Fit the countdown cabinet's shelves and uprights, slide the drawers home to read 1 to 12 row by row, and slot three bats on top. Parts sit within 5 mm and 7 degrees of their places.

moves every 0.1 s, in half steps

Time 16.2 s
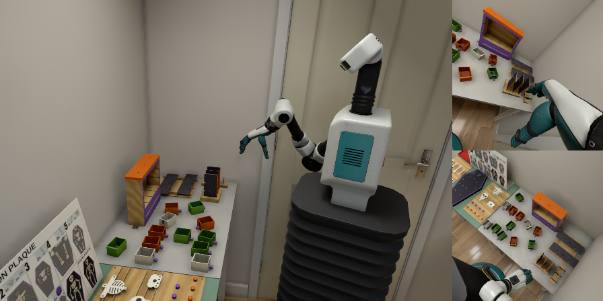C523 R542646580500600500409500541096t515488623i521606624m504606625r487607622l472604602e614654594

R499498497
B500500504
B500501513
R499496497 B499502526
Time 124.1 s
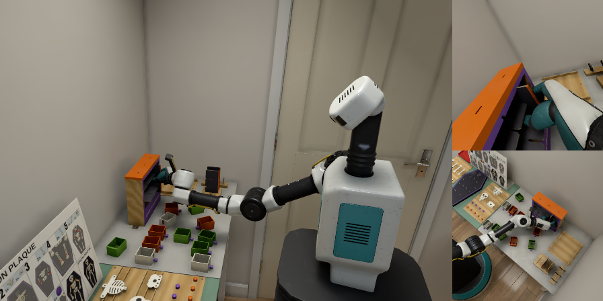C523 R432678571413546517519501598015t514531625i523563625m506561624r490541560l478540555e539661502

R516494501r500499506l501498503
R533496498i502504500r500500505l501499503
R548496496r500500504
R554496490i501497500
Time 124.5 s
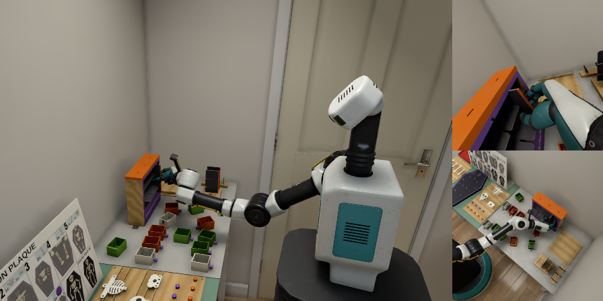C523 R438678571413546516519501598020t515532625i525567625m506567626r490540566l479539558e544667502

R557496490i499495500m500499500r500500501l500500501
R552496486500502500500i499495501m500498500
R538502472502508504500i499496500m500497500
R524508453503514509500i500498500m500496499
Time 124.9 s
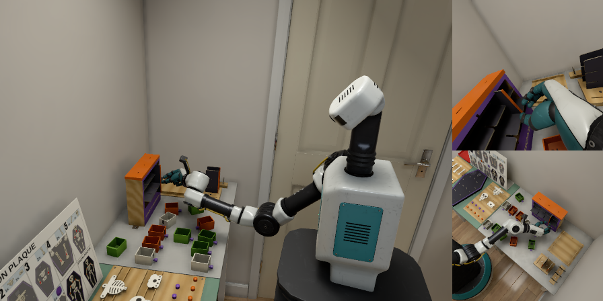C523 R447679568413545520522501598016t515532625i524562626m506564626r490540567l479538559e552675499

R509516439506518513500
R500516435506520516500
R495516442506518513500
R497512455504514512500
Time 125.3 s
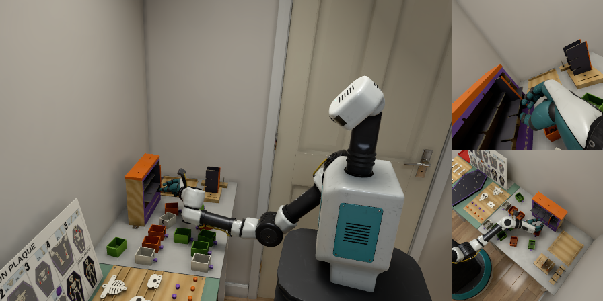C523 R447682557412536532534500594014t515532625i524561625m506562625r490540567l479538559e553678490

R499506473503508507500
hold
hold
hold
hold
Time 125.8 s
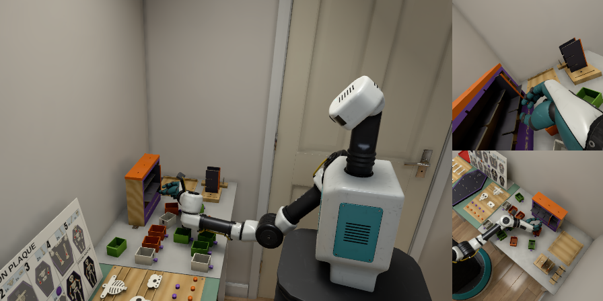C523 R447683555412534534537500593014t515532625i524561625m506562625r490540567l479538559e553679488

R491496499
R483494501
R481494500
R486496500
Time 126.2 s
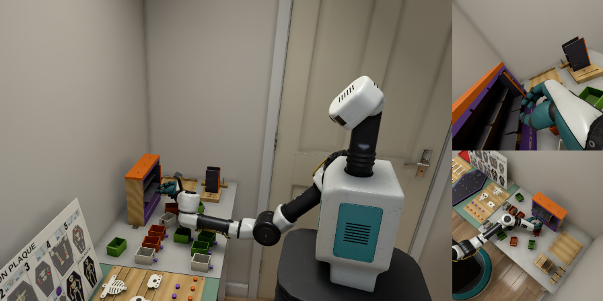C523 R444683555413534534537500593014t515532625i524561625m506562625r490540567l479538559e551677488

R488498499
R491494499
R494494498
hold
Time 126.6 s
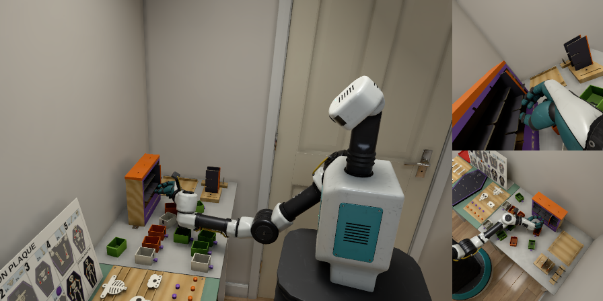C523 R442683556413534534537500593014t515532625i524561625m506562625r490540567l479538559e549675489

hold
hold
R494496498
R484496499
R478496500
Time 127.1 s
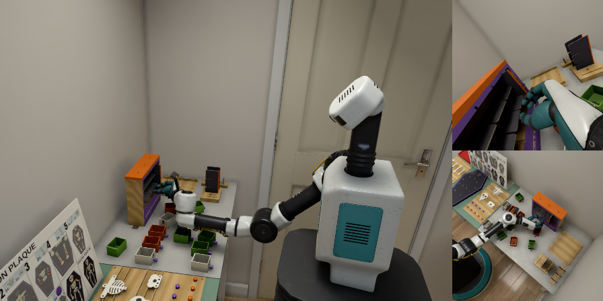C523 R441682556412534534537500593014t515532625i524561625m506562625r490540567l479538559e547674489

R480496501
hold
R498496499t501499500
R513496502
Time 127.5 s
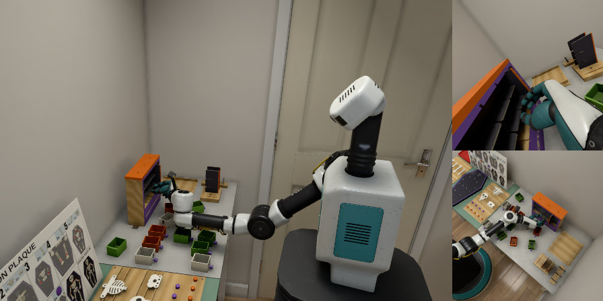C523 R438682556412534534536500593013t513534624i524561625m506562625r490540567l479538559e545672490

R533492505t502498500
R552490508
R556486513499496497500
R541486525497486493500
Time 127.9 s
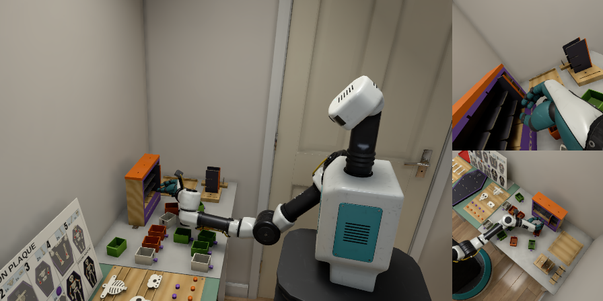C523 R446682558412535533536500593015t515532624i524561625m506562625r490540567l479538559e552678490

R518484538498476489500t500501500
R501484546497472486500
R495484544497472486500
R495484537498474489500
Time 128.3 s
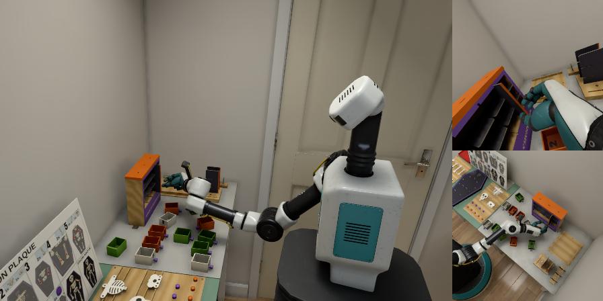C523 R448680566411543517519500598014t515532624i524561625m506562625r490540567l479538559e555678497

R495486530499478490500
R499490516
R501494506499496497500
hold
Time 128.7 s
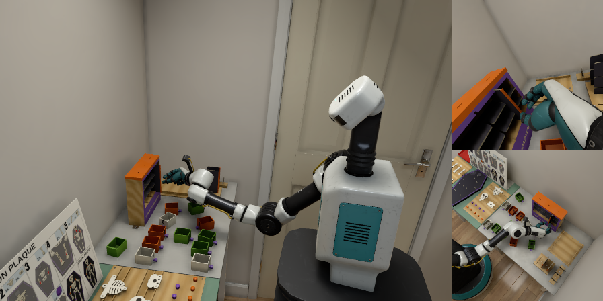C523 R447678570412547508509500600014t515533624i524561625m506562625r490540567l479538559e555676502

hold
hold
R487496498
R471496500500502500500
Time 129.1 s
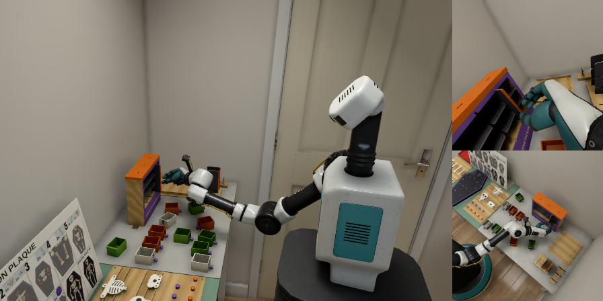C523 R445678570412547508509500600014t515533624i524561625m506562625r490540567l479538559e554676502

R463494502
R468494501501504498500
R481496500
hold
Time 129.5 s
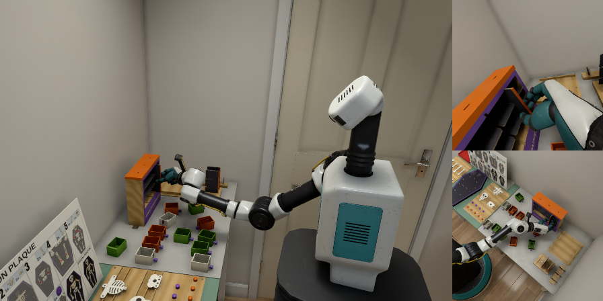C523 R440679571412547510511500599014t515533624i524561625m506562625r490540567l479538559e548671502

hold
hold
Rt500504500i500495500m501495500
hold
Rt500504500i500495500m500495500
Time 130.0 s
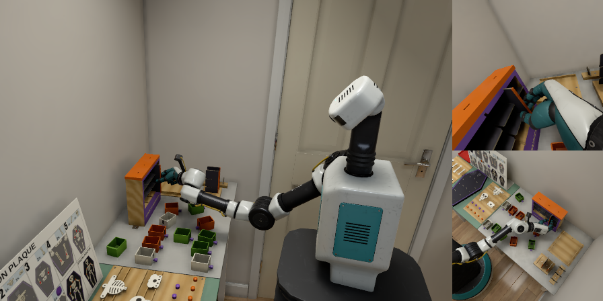C523 R440679571412547510511500599007t515536624i524557626m507558625r490540567l479538559e548670502

Rt500504500i500494500m500495500
Rt500504500i500495500m500495500
Rt500504500i500495500m500495500
Rt500502499i499498499m500499499r500500499
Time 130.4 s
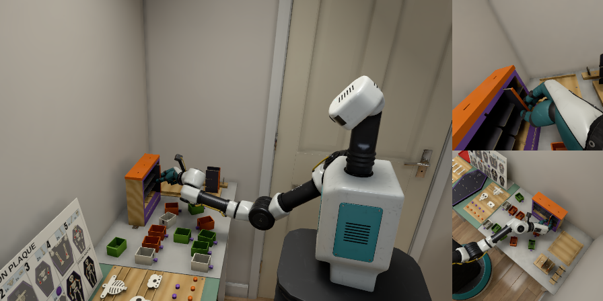C523 R440678571412547510511500599000t515538625i524553626m507553626r490540567l479538559e548670502

Rt500507497i499496498m499498498r500500498l500501499
Rt501512495i498495497m499496497r500500497l501501498
Ri498494497m499495497r500500497l501501497
Rt501511496r500500497
R499494497r500500497l500500498
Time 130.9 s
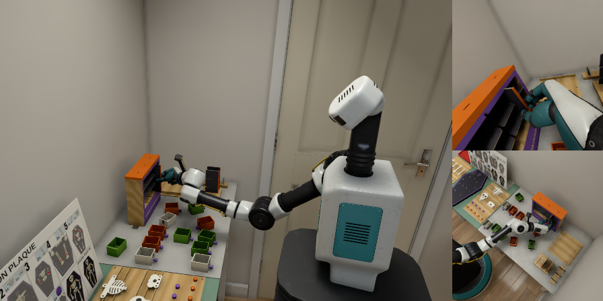C523 R440679571412547510511500599000t515539624i523553625m506553625r490540563l479540556e548670502

R489494498r500500497l500500498
R478494500499500502500r500500497l500500498
R476496501
R478494500r500501497l500501498
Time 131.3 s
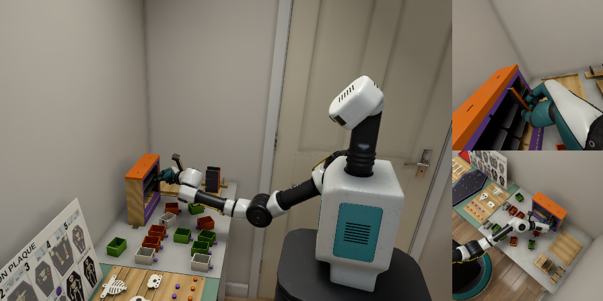C523 R437678571412547510512500599000t515539624i523552625m506552623r490540560l479540554e545668503

R483496496m500497500l500501498
hold
Ri499494498r500501498l500501498
hold
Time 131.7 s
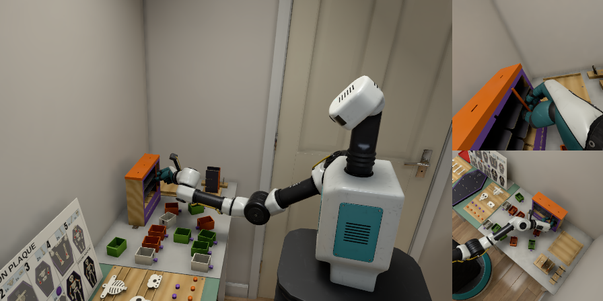C523 R435678571412547510511500599000t514539624i523553625m506553624r490541557l478541551e543666503

hold
Rt501506498i499497499m500498499
Rt499500500i499500500m500499500r500500501l500499501
Rt500498500i500502500m500502500
Rt500496500i500504500m500505500
Rt500496500i500505500m500505500
R501496498i500504500
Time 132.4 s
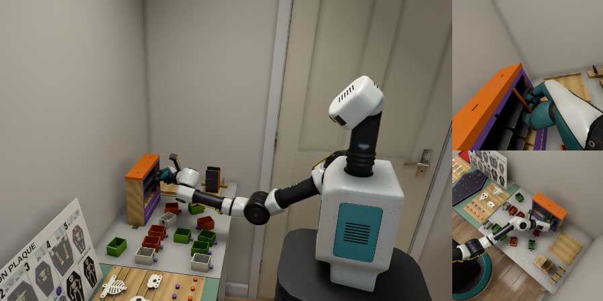C523 R434678571412547510511500599007t514535624i523557625m506556624r490541557l478540552e543666503

Rt500499500m500504501
hold
R516496498
R538496494m500502501
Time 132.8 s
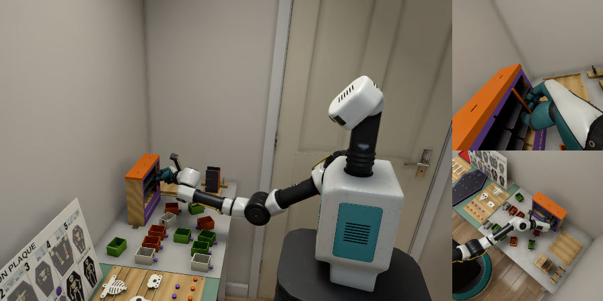C523 R436678571412547510511500599009t514534624i523559625m506559624r490541557l478540552e544666503

R568498492500502500500
R592502491500506500500
R608504497502510501500t501499500i500502500m500501500r500499504l500500502
R618508503502514501500l501499505
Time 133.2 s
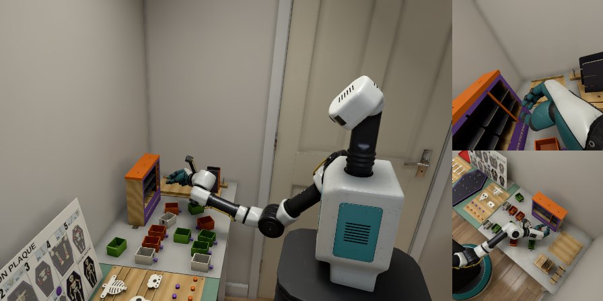C523 R454679571413547514516500599011t514534624i523559625m506560625r491541559l478540553e557678502

R622510508501516503500
R620512510502514504500i501501500r500500502l500500502
R620512510503510502500r500500502l500500502
R619512512503506502500
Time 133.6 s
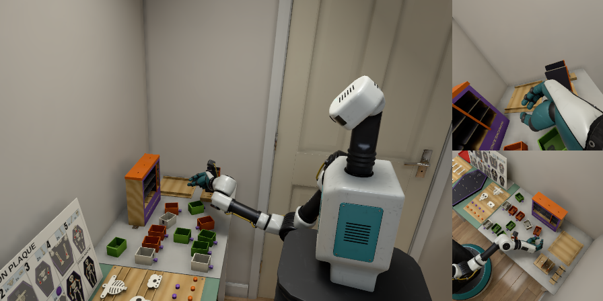C523 R477682574413545522524499597012t515533624i524561625m506560625r491540562l478540557e577687504

R620512517503504502500r500500502
R620516525503500502500r500500502l500500502
R613516536503494499500
R606522551503490499500r499500502
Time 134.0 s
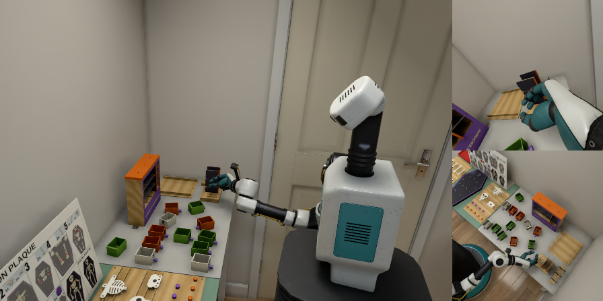C523 R500686580413544521523498597012t515533624i524561625m506560625r491540565l478539559e605686515

R590524567499486497500
R574530580496484495500r500500501
R546528576495486497500
R511528555497490498500
